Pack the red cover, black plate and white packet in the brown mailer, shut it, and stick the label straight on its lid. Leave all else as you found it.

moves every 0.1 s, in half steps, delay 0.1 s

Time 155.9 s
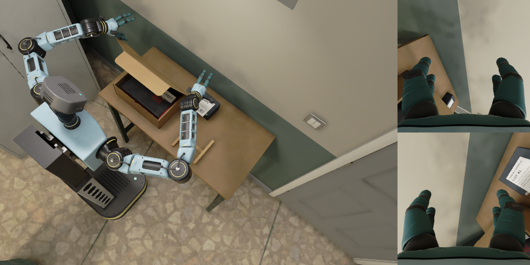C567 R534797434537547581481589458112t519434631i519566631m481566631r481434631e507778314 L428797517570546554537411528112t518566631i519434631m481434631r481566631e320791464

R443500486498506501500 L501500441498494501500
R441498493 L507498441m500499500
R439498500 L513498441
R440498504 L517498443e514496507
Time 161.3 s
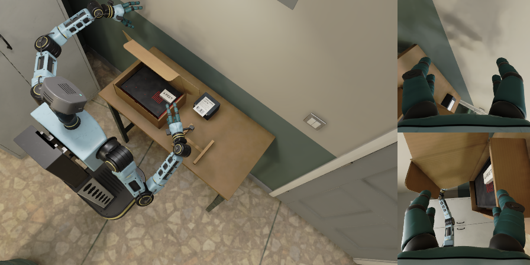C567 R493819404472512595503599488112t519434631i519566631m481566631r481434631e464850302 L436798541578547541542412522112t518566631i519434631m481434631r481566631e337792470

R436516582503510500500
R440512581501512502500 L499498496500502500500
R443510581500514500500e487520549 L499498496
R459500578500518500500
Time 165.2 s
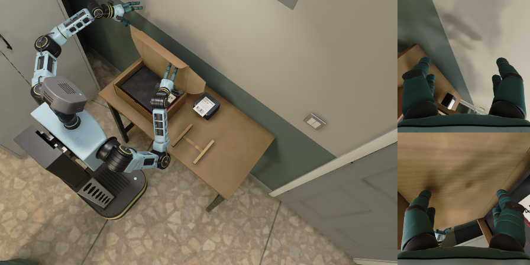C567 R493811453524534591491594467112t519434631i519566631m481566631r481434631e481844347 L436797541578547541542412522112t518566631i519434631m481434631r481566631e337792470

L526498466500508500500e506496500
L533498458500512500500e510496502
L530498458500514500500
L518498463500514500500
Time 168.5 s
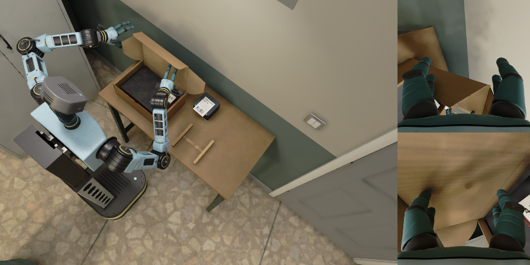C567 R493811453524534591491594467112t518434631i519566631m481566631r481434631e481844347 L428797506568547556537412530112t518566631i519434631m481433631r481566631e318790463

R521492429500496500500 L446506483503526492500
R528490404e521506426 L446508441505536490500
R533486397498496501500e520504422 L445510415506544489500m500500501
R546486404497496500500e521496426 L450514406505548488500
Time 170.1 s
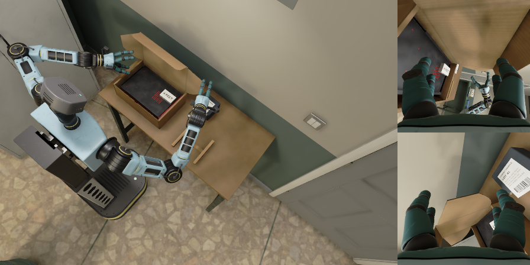C567 R537801426520544588490590457112t518433631i519566631m481566631r481434631e498830330 L438809468593530522529405507112t518566631i519434631m481434631r481566631e310794459

R558486585497504500500e515450585 L606506509500478506500
R558486585497504500500e510446587 L598504513500478506500
R554486580497504500500 L587502515500478506500
R536490556 L565502520500482503500
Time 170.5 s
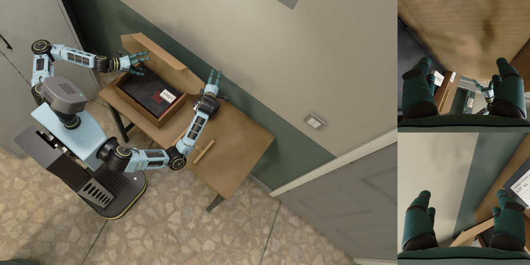C567 R548799440520546586488589455112t518433631i519566631m481566631r481434631e502821344 L456810469589533532531406512112t518566631i519434631m481434631r481566631e333799468

R515494529 L544500526500486503500
R499496508500502497500 L521500521
hold
hold
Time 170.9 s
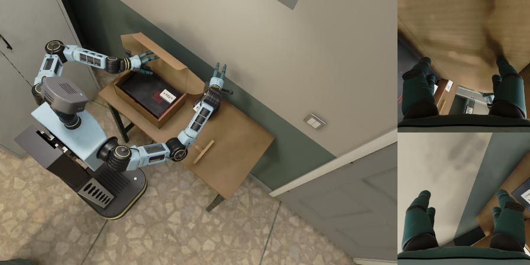C567 R553798448521547586488588455112t518433631i519566631m481566631r481434631e502816351 L466811473585535540531406515112t518566631i519434631m481434631r481566631e345800470

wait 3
R499498498
L497500500
L497500503
hold
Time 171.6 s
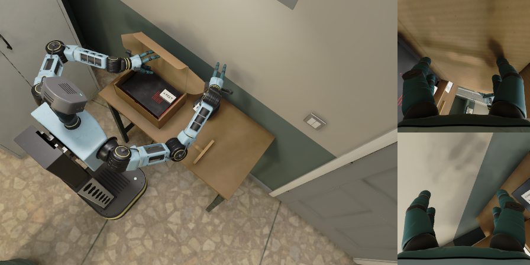C567 R553798448522547586488588455112t518433631i519566631m481566631r481434631e502816351 L466811474585535540531406515112t518566631i519434631m481434631r481566631e345800470

hold
hold
R480498507500494500500
R464498513500488500500
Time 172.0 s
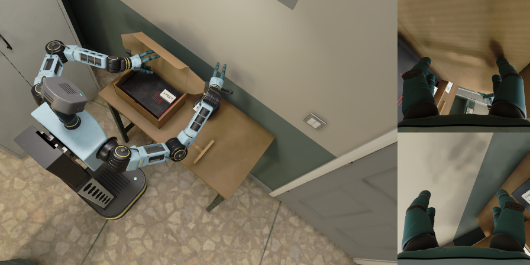C567 R553798448522547586488588455112t518433631i519566631m481566631r481434631e502816351 L466811474585535540531406515112t518566631i519434631m481434631r481566631e345800470

R454498514500484500500
R458498507500484500500
R465498496500488500500
R471498482
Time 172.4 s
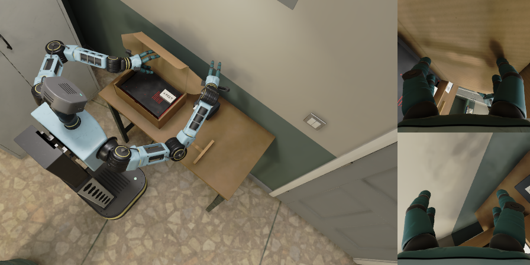C567 R546798450515547587492588454112t518433631i519566631m481566631r481434631e501816352 L466811474585535540531406515112t518566631i519434631m481434631r481566631e345800470

R474498473500502500500
R475498469500508500500m500500501
R475498469500514500500
R475498469500516500500m500499501
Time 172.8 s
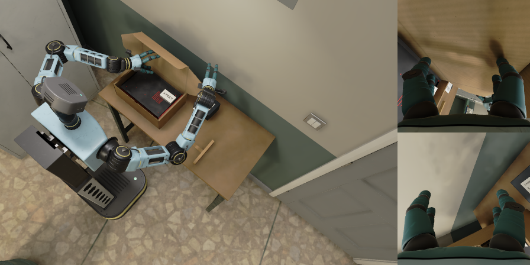C567 R542797445516547587492588454112t518433631i519566631m481567631r481434631e501819348 L466811474585535540531406515112t518566631i519434631m481434631r481566631e345800470

R473498465500520500500e493526474
R468498464501524502500
R464498462501526502500 Lt500501500
R462498462501528502500m500499500
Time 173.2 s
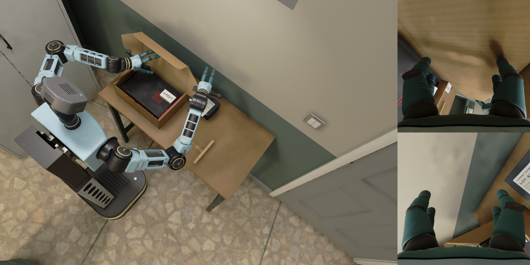C567 R538797439526547585487588455112t518433631i519566631m481566632r481434631e501823343 L466811474585535540531406515112t518566631i519434631m481434631r481566631e345800470

R454498466498524501500
R448498471498520501500 Lt501500500
R443498478498514501500m500501499
R440498486m500502499
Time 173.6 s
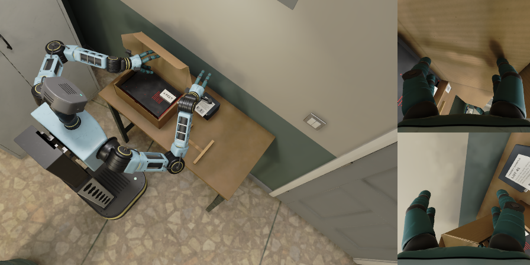C567 R531797434537547580480588458112t518433631i519566631m481564632r481434631e499827338 L466811474585535540531406515112t518566631i519434631m481434631r481566631e345800470

R439498494500504500500
R439498503 L497500500
R440498507m500502499
R443498510
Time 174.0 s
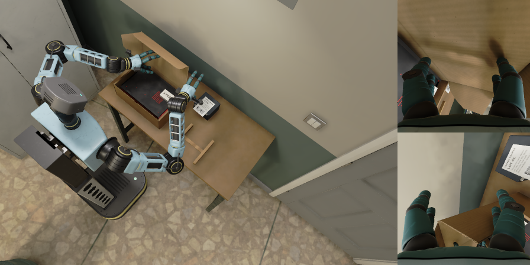C567 R521797433539547579479588458112t518433631i519566631m481565631r481434631e498828338 L466811474585534540531406515112t519566631i519434631m481434631r481566631e345800470

R460498509m500502499
R477498504m500502499
hold
Rm500502499
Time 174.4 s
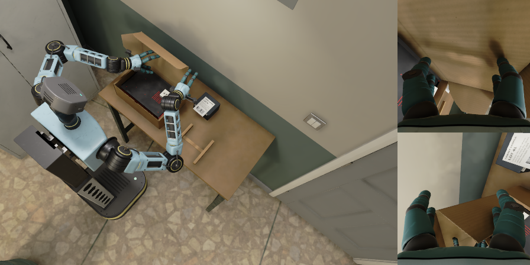C567 R515797434539547579479588458112t518433631i519566631m481566631r481434631e498829340 L466811474585534540531406515112t519566631i519434631m481434631r481566631e345800470

hold
L490498498500502500500
L458496489500508497500t500499500
L418494479500516494500
L389492470502524493500
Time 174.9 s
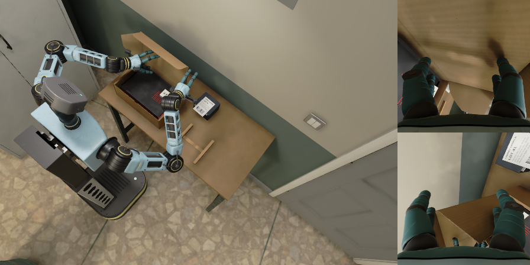C567 R515797434539547579479588458112t518433631i519566631m481567630r481434631e498829340 L464811474585534539531406514112t519566631i519434631m481434631r481566631e343800470

Rm500500501 L377490469503526492500t500501500
L377488474502526493500
Rm500499501 L382488486502522496500
Rm500498501 L388486505502516499500
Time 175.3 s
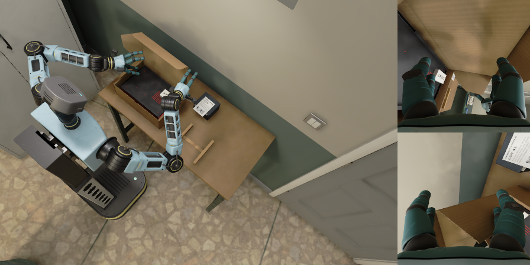C567 R515797434539547579480588458112t518433631i519566631m481568630r481434631e498829340 L445809469591530528529405509112t519566631i519434631m481434631r481566631e319798464

L392482525500512500500
Rm500498501 L396478545500506503500
Rm500498501 L399474561498500504500
Rm500498500 L403470571498496504500
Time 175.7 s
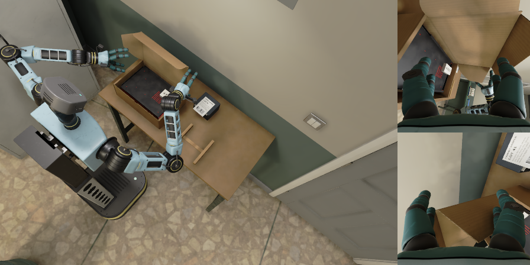C567 R515797434539547579480588458112t518433631i519566631m481567631r481434631e498829340 L426807472593530521530405506112t519567631i519434631m481434631r481566631e299791450

Rm500498500 L407470573497494505500e457492445
Rm500498500 L422470575498490507500
L441474578497486508500
L470478584496476511500
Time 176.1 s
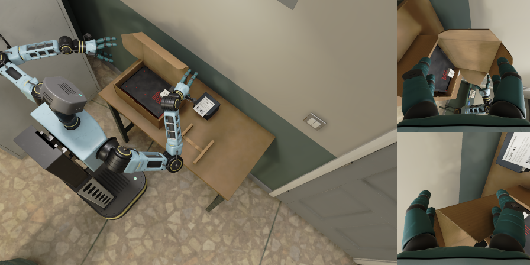C567 R515797434539547579480588458112t518433631i519566631m481565631r481434631e498829340 L410802484591534523533406509112t519567631i519434631m481434631r481566631e291789439

L494482590496468514500
L516484592496462514500
Rm500501500 L532484589496460511500
L550486581497462508500
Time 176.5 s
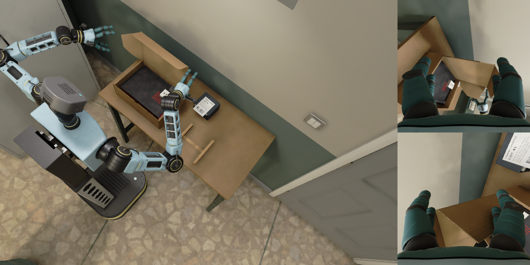C567 R515797434539547579480588458112t518433631i519566631m481565631r481434631e498829340 L407800500584541536538409517112t519567631i519434631m481434631r481566631e294789444

L563490572497466505500
L573494566498470504500
L574498558498472504500e595506566
Re495504507 L554498538500480503500e569500543
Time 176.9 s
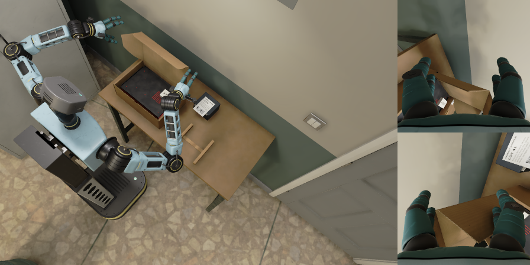C567 R515797434539547579479588458112t518433631i519566631m481566631r481434631e498829340 L416798514573546550538411527112t519567631i519434631m481434631r481566631e308791457

L529496518
hold
hold
hold
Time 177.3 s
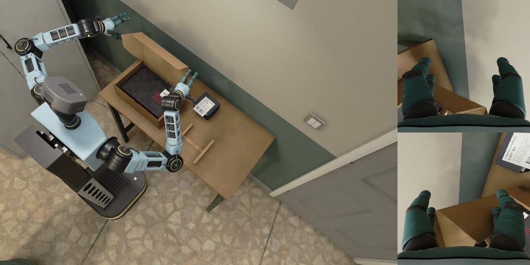C567 R515797434539547579479588458112t518433631i519566631m481566631r481434631e497829341 L423798519568548556537412531112t519567631i519434631m481434631r481566631e316791462

hold
hold
L500500497
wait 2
L500498497
Rm500499501
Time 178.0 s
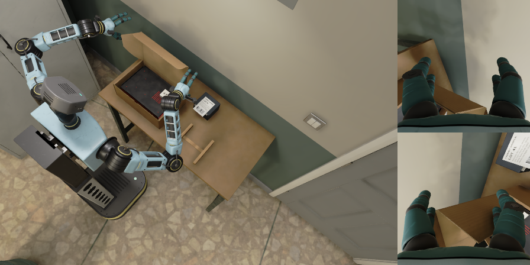C567 R515797434539547579479588458112t518433631i519566631m481566631r481434631e497829341 L424798519568547556537412530112t519567631i519434631m481434631r481566631e316791463

hold
hold
L511496491
Rm500499500 L521494482
L525494471
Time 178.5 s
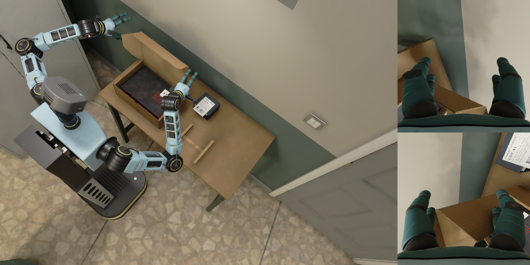C567 R515797434539547579480588458112t518433631i519566631m481566632r481434631e497829341 L424798519568547556536412530112t519567631i519434631m481434631r481566631e317791463

L520494459
L512496450
L508496445
L510498444m500501500
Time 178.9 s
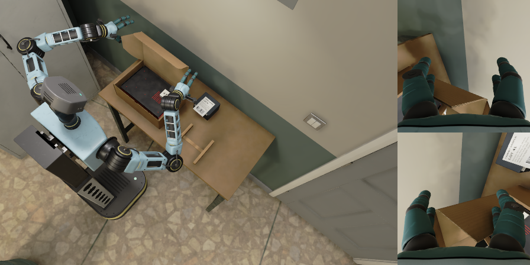C567 R515797434539547579479588458112t518433631i519566631m481565632r481434631e497829341 L428797512568547556537412530112t519567631i519434631m481433631r481566631e318791464

Rm500500499 L514500446
L518500445
R499500498500502503500m500501499 L522500449
R499502498497504508500 L521500458493498501500m500501500
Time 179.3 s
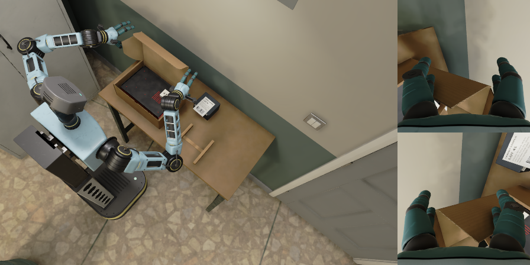C567 R515797434539547579479588458112t518433631i519566631m481565631r481434631e497829341 L430797503568547556537412530112t519567631i519434631m481434631r481566631e319791464

R500504500495506515500 L518504471486494502500
R501506502491510523500 L514506485476490503500
R500508503488512529500m500501500e508476527 L509508495469486503500
R500510503488514532500m500501500e515466524 L508508501464484505500
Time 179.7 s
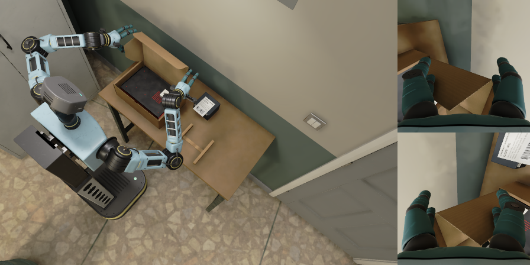C567 R515798435537553576469584456112t518433631i519566631m481566631r481434631e497828344 L433798499565553554536416539112t519567631i519434631m481434631r481566631e323791466

R500510503486514533500e519460515 L507510502464486505500
R501510504489510533500m500501500e518464511 L507510502466492503500
R501510504492502533500e510474512 L508510501466498500500m500501501
R501512507495492534500 L510512502466508498500
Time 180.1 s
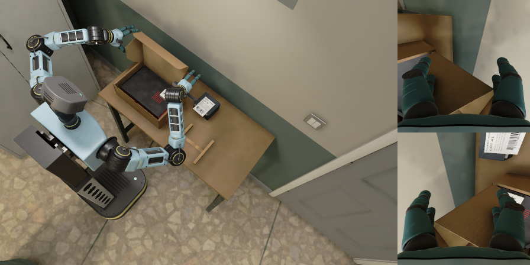C567 R515801436531565569451573453112t518433631i519566631m481566631r481434631e500822347 L434801499560566546535427558112t519567631i519434631m481434631r481566631e329790468

R499512508498484534500 L513512502466516495500
R499512511499480533500 L513512502468520494500
R498512513501478531500 L513512502469520492500
R498512515501478531500m500502500 L514510501471522491500e515506505
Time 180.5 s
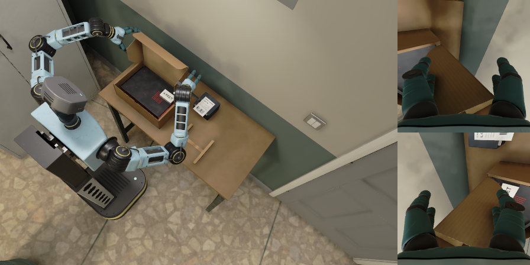C567 R515803438511571570442562447112t518433631i519566631m481566631r481434631e500821349 L437803500565571526540439569112t519567631i519434631m481434631r481566631e331791468

R496512514501476531500 L516510500471524491500m500501500
R495510515502474530500 L517510498472526490500
R492510515504472526500 L517510496475526490500
R491508514506472522500 L518508493481528490500
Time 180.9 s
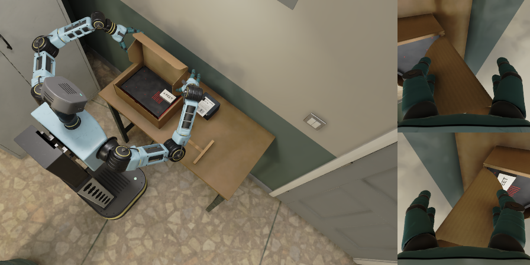C567 R514805441488571570441551438112t518433631i519566631m481567631r481434631e499820352 L440805500571571504547449572112t519567631i519434631m481434631r481566631e334792469

R488506510507472515500m500500499 L515506490487528488500
R485502505514472507500 L511502485498528486500
R483498502519472497500 L506498482507528483500
R479494497522474492500 L503496479513528481500
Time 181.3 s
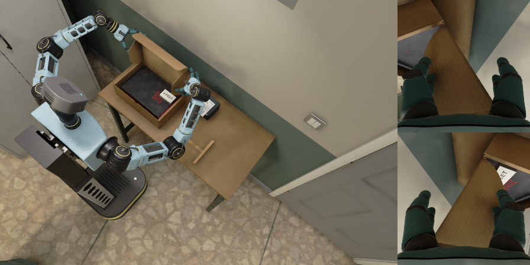C567 R512806443470565570448550431112t518433631i519566631m481567631r481434631e499820354 L443806498575565487556449566112t519567631i519434631m481435631r481566631e338795470

R479494497522474489500m500499500 L503494479514526480500
R485494498518482493500 L501496483511518485500m500499500
hold
Rm500498501
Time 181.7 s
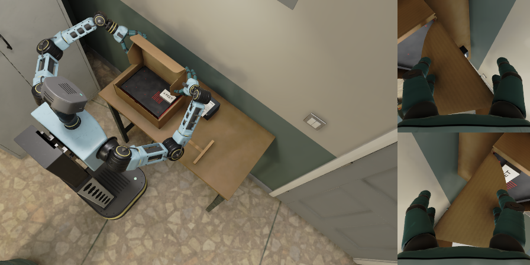C567 R509806443463559572461561431112t518433631i519566631m481568630r481434631e498822354 L443806495579559481559439553112t519567631i519434631m481434631r481566631e337798469

hold
Lm500501500
R496500495502500499500m500496502 L498498494502500499500
R488506486510498494500 L490504485508504491500
R478510474521494490500m500496502e484544472 L482510473515506481500
R470514465529490485500m500496502e476558460 L474514464520510474500
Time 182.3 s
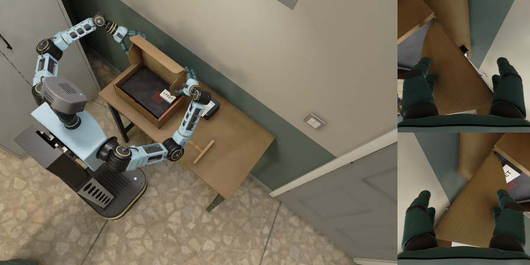C567 R509806442463558573463563432112t518433631i519566631m481567631r481434631e498823353 L443806494579558481558437551112t519567631i519434631m481434631r481566631e336798469

R469516464531488484500 L473516460522512473500
R468518467531486484500 L474518461523514475500
R471522470531484484500 L477520464523516475500
R471522470530482482500 L478522466522518476500m500499500
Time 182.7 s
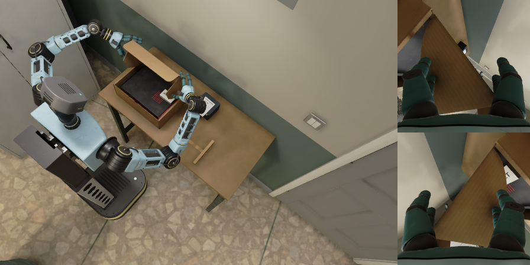C567 R504808437463548580473577442112t518433631i519566631m481566632r481434631e493833345 L439808488586548482551423539112t519567631i519434631m481435631r481566631e325802465

R472524471527480482500 L480524465523520477500
R474526473527480482500 L481526466523520477500
R473528475527480482500m500498500 L482528468524520479500
R473530475525480481500 L482530468525520481500
